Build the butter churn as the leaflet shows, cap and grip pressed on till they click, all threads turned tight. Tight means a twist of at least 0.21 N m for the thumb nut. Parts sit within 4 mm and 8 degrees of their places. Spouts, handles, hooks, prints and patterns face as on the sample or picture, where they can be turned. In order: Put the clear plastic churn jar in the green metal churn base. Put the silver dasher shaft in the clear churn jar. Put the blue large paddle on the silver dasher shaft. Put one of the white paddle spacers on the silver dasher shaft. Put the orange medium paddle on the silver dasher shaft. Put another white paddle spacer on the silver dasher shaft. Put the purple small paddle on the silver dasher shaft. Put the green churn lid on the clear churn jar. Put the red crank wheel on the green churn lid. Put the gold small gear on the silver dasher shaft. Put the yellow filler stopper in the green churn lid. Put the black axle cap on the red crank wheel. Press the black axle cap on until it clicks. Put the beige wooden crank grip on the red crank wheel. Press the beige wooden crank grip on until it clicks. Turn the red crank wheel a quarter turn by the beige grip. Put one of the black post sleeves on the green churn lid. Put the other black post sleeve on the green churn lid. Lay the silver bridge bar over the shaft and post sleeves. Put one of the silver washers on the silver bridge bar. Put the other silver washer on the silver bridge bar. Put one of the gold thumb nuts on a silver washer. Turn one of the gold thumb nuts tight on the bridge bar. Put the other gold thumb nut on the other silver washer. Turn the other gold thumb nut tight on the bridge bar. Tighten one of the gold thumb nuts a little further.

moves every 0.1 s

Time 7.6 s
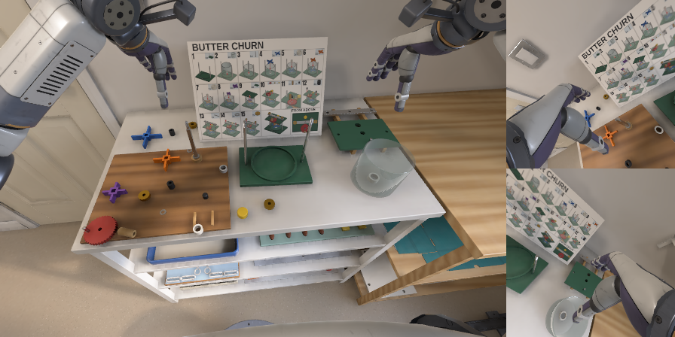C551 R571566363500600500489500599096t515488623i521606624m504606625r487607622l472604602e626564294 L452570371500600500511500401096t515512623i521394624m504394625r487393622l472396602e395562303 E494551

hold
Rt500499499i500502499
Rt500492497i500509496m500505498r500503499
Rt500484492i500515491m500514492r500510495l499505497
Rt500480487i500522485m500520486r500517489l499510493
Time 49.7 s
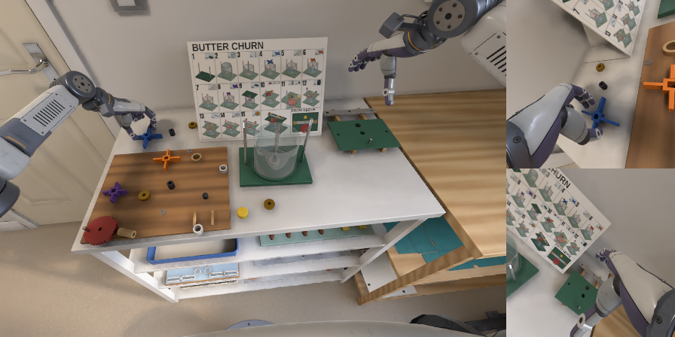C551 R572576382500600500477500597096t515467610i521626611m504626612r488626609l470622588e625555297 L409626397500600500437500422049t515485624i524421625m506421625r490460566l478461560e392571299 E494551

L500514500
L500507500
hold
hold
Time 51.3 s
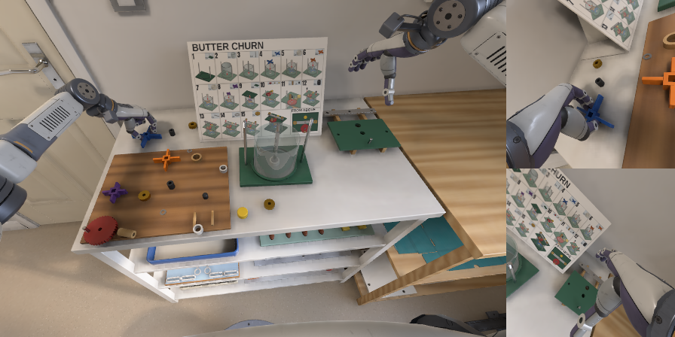C551 R572576382500600500477500597096t515467610i521626611m504626612r488626609l470622588e625555297 L409629397500600500437500422021t516468623i522433625m507432624r490460562l479460556e393573299 E494551

Lt501485496i500510498m499509498r500500497l500500498
Lt500492498i500505499m498506499r500500497l500500498
L500497500t500496499i501502499m499503499l500500498
L500491500t500498500i501501500m499502500r500499497l500499498
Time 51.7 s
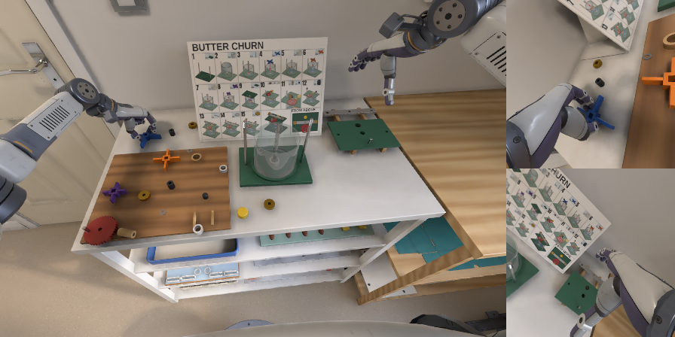C551 R572576382500600500477500597096t515467610i521626611m504626612r488626609l470622588e625555296 L409629397500600500437500422023t515471624i523433625m507432625r490460559l479460553e393573299 E494551

L506482499t500499500i501500500m499501500r500499499
L518473495t500499500m499501500r500498500
L531466490m499500500l500500501e485484491
L542462487500499500500r500499502
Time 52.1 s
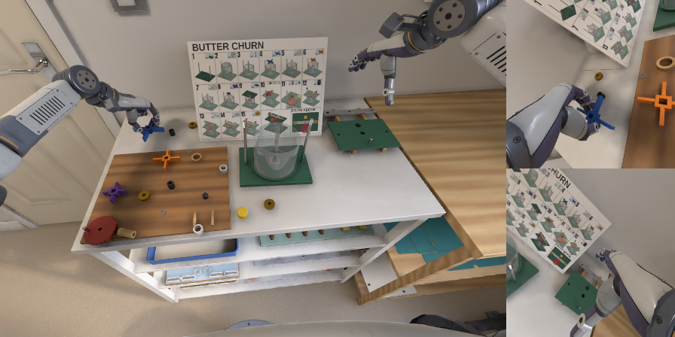C551 R572576382500600500477500597096t515467610i521626611m504626612r488626609l470622588e625555297 L417618394500600500437500422025t515472624i523432625m506432625r490458558l478459553e389569297 E494551

L549461485l500501502
L554461484
L553463484t500497499m500501499
L555465484t501495499i500502500m500502499r499500499l501500499e504481506
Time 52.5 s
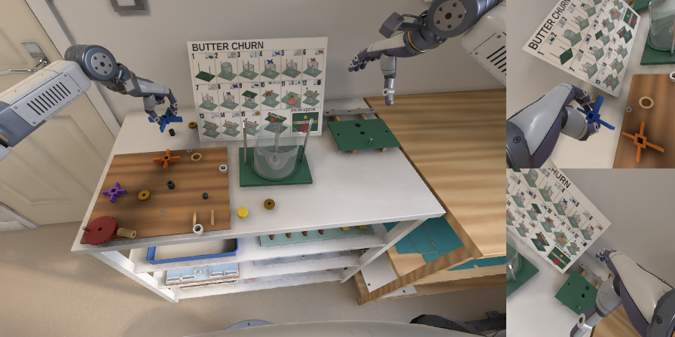C551 R572576382500600500477500597096t515467610i521626611m504626612r488626609l470622588e625555297 L438603388500600500438500422025t515472624i523432625m506432625r490458560l478460554e387562296 E494551

L556466483500499499500
L556467483t501491498i500504499m500504499r500499498l500499498
L556469483t501490498i500505499m500505499r500499498
L558470483i500506499r500499498l500499498
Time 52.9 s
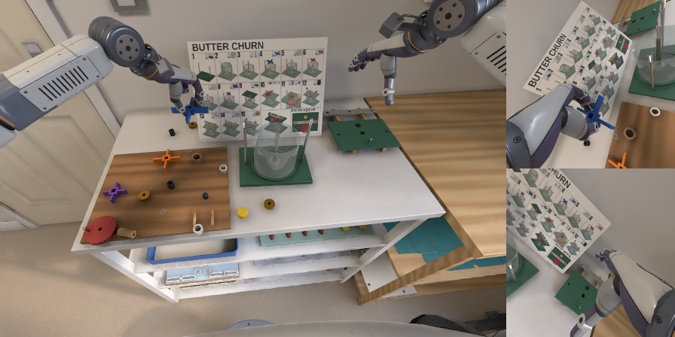C551 R572576382500600500477500597096t515467610i521626611m504626612r488626609l470622588e625555297 L460590381500600500439500421024t516471624i523433625m507432625r490457558l478459552e391556301 E494551

L558471483t500492498i500505499r500499498
L560472482499499500500t500495499i500504499m499503499e528480519
L559476482t500497499i500502499e530480518
L560479481t500498500i500501500m499502500r500501502l501500501e532481517
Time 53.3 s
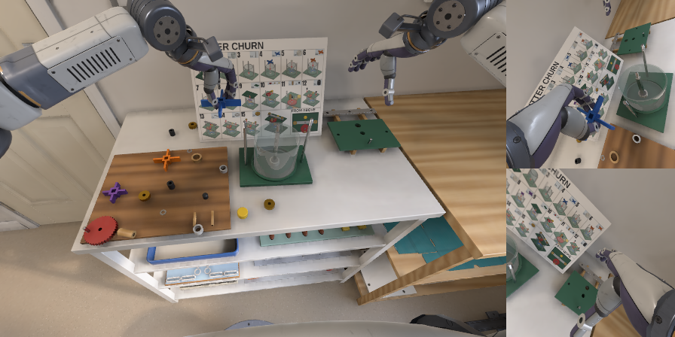C551 R572576382500600500477500597096t515467610i521626611m504626612r488626609l470622588e625555297 L484579374500600499439500420025t515472624i524433625m506433625r490457556l478459551e401548308 E494551

L561484482m500501500r500502503l501501503e536484517
L563488481t500498500r500502504
L560498482500499500500t500499500i500501500r500501503l500501503
L552509484r500501503l500501503
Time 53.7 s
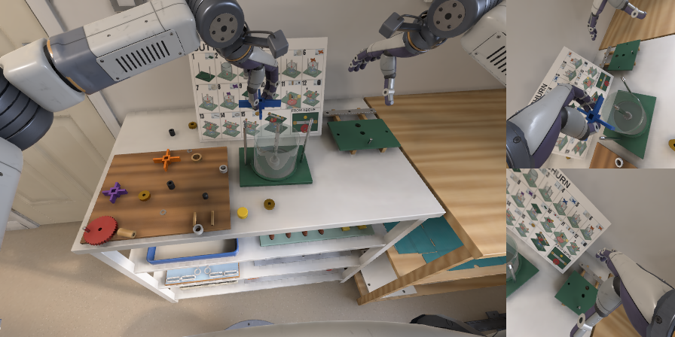C551 R572576382500600500477500597096t515467610i521626611m504626612r488626609l470622588e625555297 L508576367500600499440499420026t515473625i523433626m506432625r490459561l479460555e416543314 E494551

L539518489m500500499
L524522493r500500502
L511518497l500500501
Lm500500501r500500501
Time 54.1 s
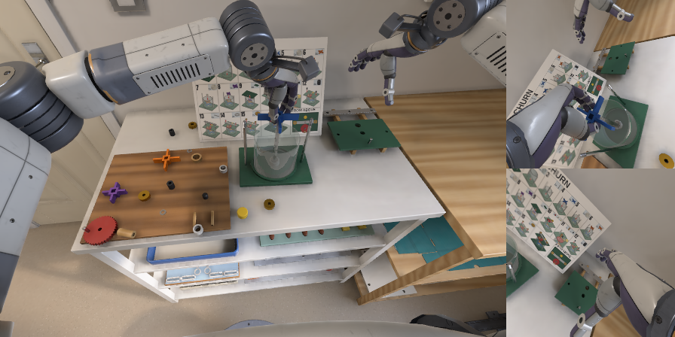C551 R572576382500600500477500597096t515467610i521626611m504626612r488626609l470622588e625555296 L517584364500600499440499420026t515473625i523433626m507432625r490459563l478460557e424546317 E494551

L501503499r500500501
Lt501499499l501500501
L500500500i501500500
L499501501r500500501
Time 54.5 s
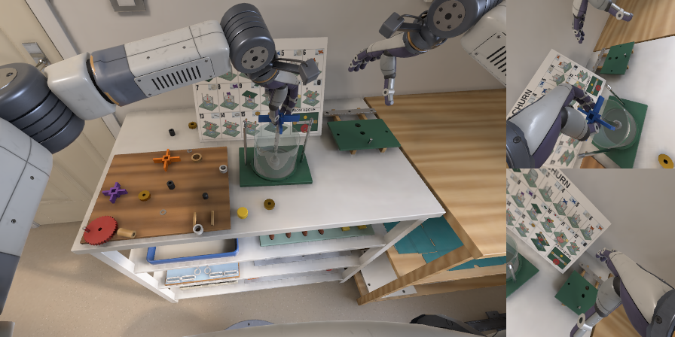C551 R572576382500600500477500597096t515467610i521626611m504626612r488626609l470622588e625555297 L517584364500600499440500420027t516473624i524433626m507431626r490459564l479461558e424547317 E494551

L500509501
L501519502t500497500i499501500m499502499
L501528501t500495499i499502499r500500498l500500499e498512500
Re500503500 L500533501t500494499r500500497l500500498e497514501
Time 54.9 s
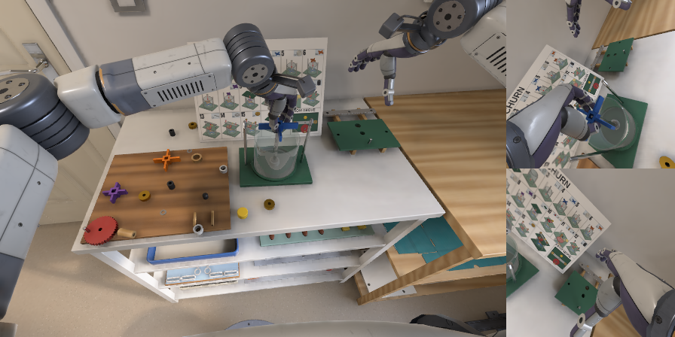C551 R572576382500600500477500597096t515467610i521626611m504626612r488626609l470622588e625555296 L517592365500600499440500420026t516473624i523433625m506432625r490459563l479460557e424550317 E494551

L499535501t500496499e497517499
L499536501t500495499m500502499r500500498l500499498e498520499
L499535502t501492498i500504499m500504498r500499498l500499498e499518499
L499534501t501491498r500500497l500499498e500518499
